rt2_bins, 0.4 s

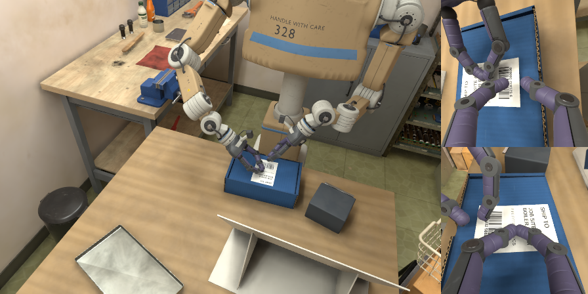R 372 -31 87, 2 81 -59, 100 -3 0, 0, tips 0 -4 145, 0 7 146. L 317 -9 100, 29 -55 -78, -95 -6 -31, 14, tips 0 16 146, 0 -15 146. Base. Camera 1150 59 887, -70 -22 -68, -33 94 4

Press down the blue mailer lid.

0 128 129 129 128 128 128 255 128 128 128 128 128 128 130 169 131 130 90 126 226 128 128 128 128 128 128 128 128 128
